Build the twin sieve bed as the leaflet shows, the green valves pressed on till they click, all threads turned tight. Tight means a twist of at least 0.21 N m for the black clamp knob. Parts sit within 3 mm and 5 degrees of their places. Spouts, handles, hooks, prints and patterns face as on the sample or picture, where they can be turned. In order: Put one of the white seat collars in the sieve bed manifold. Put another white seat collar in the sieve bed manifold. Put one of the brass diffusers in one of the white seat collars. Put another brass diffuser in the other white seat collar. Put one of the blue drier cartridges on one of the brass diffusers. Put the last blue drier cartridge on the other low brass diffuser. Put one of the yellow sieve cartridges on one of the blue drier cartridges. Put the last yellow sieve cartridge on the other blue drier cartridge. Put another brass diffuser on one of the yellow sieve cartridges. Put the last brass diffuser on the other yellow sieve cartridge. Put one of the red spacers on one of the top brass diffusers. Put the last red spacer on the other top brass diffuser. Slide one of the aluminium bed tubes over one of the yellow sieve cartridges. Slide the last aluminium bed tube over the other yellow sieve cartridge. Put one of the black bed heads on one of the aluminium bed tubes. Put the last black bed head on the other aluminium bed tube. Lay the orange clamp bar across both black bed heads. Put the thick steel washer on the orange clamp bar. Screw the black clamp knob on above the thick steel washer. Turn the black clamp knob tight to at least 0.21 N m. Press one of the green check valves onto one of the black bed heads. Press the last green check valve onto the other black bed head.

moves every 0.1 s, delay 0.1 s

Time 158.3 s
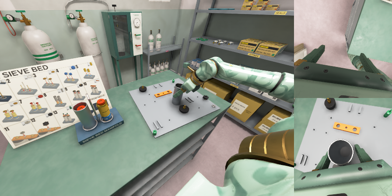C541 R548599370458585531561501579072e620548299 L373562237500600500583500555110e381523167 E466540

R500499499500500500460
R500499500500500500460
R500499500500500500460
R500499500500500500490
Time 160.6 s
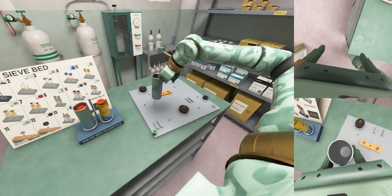C541 R511576357453585523545501590052e603532318 L373562237500600500583500555110e381523167 E466540

R453478482500493500500
R453479482500493500500
R452480482500493501500
R452481481500493501500
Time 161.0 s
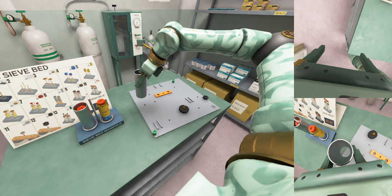C541 R491567351451586518536501593052e588523326 L373562237500600499583500555110e381523167 E466540

R452483481500493501500
R451485480500492501500e457482508
R451489480501492501500
R452492479501493501500
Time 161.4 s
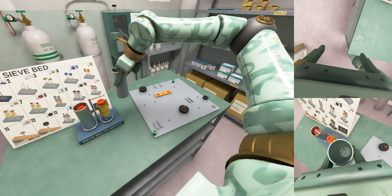C541 R470562343450585513525501597052e569516330 L373563237500600499583500555110e381523167 E466540

R457496480500494500500
R463498483500495500500
R474499488500496501500
R485500493
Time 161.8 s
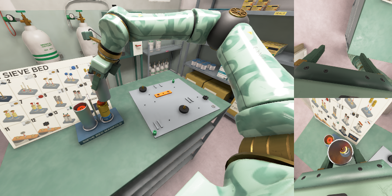C541 R454561337449586509518501598052e554514331 L373563237500600499583500555110e381523167 E466540

R494500497500499501500
hold
hold
hold
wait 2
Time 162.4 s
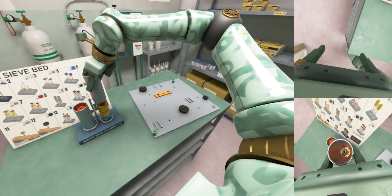C541 R452562336448585508517501599052e553514331 L373563237500600500583500555110e381523167 E466540

R502498500
hold
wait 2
R500505499
R500511499
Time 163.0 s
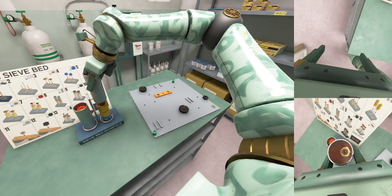C541 R453561336448585508517501599052e553515331 L373563237500600500583500555110e381523167 E466540

R500514500
R501513500
R501513499
R501515499
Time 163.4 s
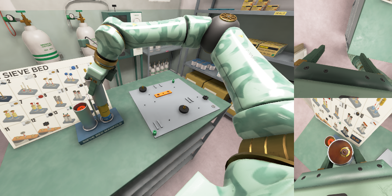C541 R453568336448585508517501599052e553517332 L373563237500600500583500555110e381523167 E466540

R500524499
R500532500
R501537500e497514504
R501536499
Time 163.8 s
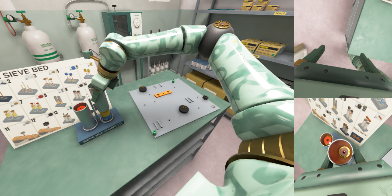C541 R452578336448585508517501599052e552523334 L373563237500600500583500555110e381523167 E466540

R501530499
R501522499
R500514499
R500510499
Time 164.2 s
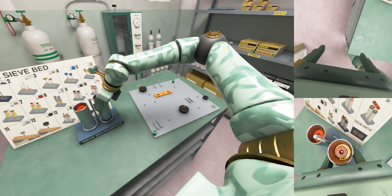C541 R453590336448585508517501599052e551528335 L373562237500600500583500555110e381523167 E466540

hold
R501501500
hold
hold
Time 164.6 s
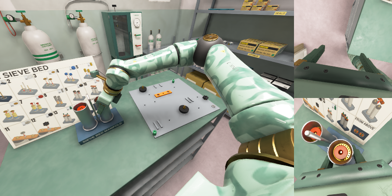C541 R453592336448585508517501599052e551528335 L373563237500600500583500555110e381523167 E466540

R501500499500500499511
hold
hold
R500499500
R500498500
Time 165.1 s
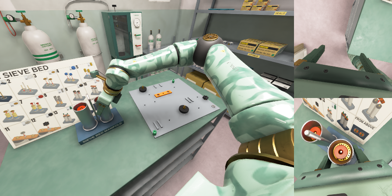C541 R453592336449586508517501599063e551528335 L373563237500600500583500555110e381523167 E466540

R500492500
R500483500
R501468500500500499500
R502456500
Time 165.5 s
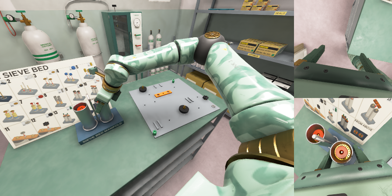C541 R453585336449586508517501599063e551525334 L373563237500600500583500555110e381523167 E466540

R508451500500500498500
R516455501500500497512
R529470503499499496500
R541487504499499495500
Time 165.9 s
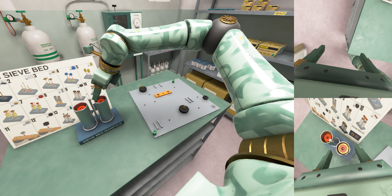C541 R459568337452588507516501599075e558517332 L373563237501600500583500555110e381523167 E466540

R550504506499499495500e541501496
R553515506499500495500e544506495
R554522506499500495500e544511494
R554523506499499495500
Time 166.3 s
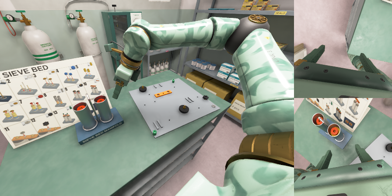C541 R480572338458591506516501599075e575519329 L373562237501600500583500555110e381523167 E466540

R555523506500499495500
R555523506500500494500
R555523506499500494500
R554523506499500495500
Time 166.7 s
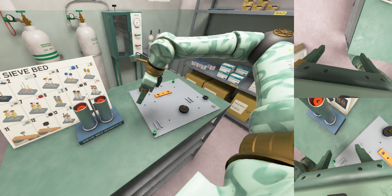C541 R503581340464593505515501599075e593527324 L373562237501600500583500555110e381523167 E466540

R555523507499499495500
R555523509499499494500
R554522511499500494500
R554522512500500494500
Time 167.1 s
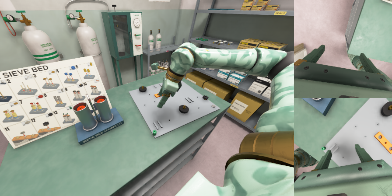C541 R525590343470595503514501599075e608537314 L373562237501600500583500555110e381523167 E466540

R554521513500500495500
R553521514499500495500
R549519514499500495500
R543516513500499495500
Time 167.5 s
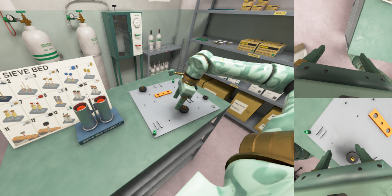C541 R546598348476597502514502599075e617545304 L373562237501600500583500555110e381523167 E466540

R531511510500500496500
R520507507500500497500
hold
R503501501
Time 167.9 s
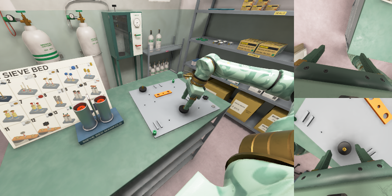C541 R555602351479598501513501599075e619547301 L373562237500600500583500555110e381523167 E466540

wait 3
R500500500
hold
R499500500
hold
hold
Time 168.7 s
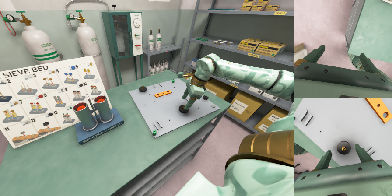C541 R555602352480598502513501599075e619547302 L373562237500600500583500555110e381523167 E466540

hold
R501505500
R501512499
R501520499
R500523500
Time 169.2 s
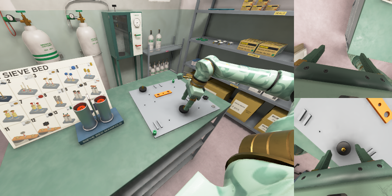C541 R555605351480598502513501599075e619547301 L373562237500600500583500555110e381523167 E466540

R500519500
R500512499
R500505499
hold
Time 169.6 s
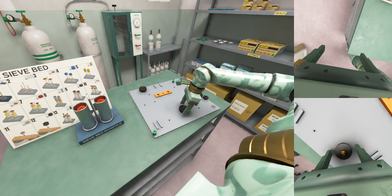C541 R555613351480598501513501599075e618547302 L373562237500600500583500555110e381523167 E466540

hold
R500499500500500500460
R500499500500500500460
R500499500500500500460
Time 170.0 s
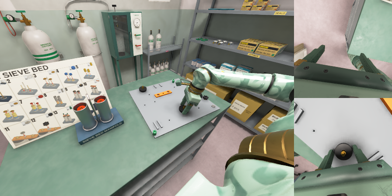C541 R555613351480598501513501599053e618547302 L373562237500600500583500555110e381523167 E466540

R500500500500500500490
R501500500500500500490
R501500499500500500490
hold
hold
